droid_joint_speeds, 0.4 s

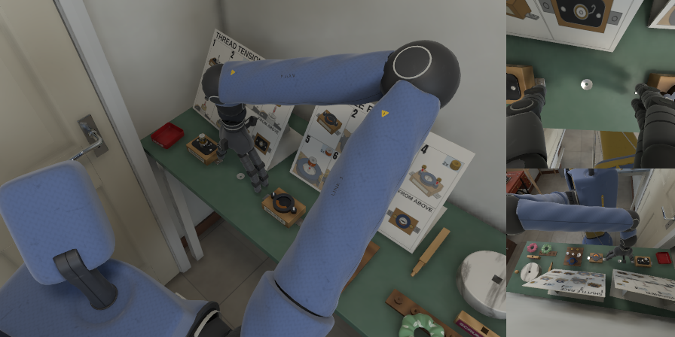R joints 126 16 -109 118 -66 27 -59, 599 56 51, 1 0 -100, -34 -94 0, 152, tips 0 -91 177, 15 88 179, -15 88 179. Torso joints 456. Base. Camera -47 -351 930, 57 32 -76, 42 -90 -6

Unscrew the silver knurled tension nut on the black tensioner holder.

[0.04, 0.01, 0.04, -0.01, -0.03, 0.07, 0.15, 0.11, 0.000, 0.034, 0.001, 0.000, -0.034, 0.001, 0.000, -0.033, 0.001, 0.000, 0.000, 0.000, 0.000]
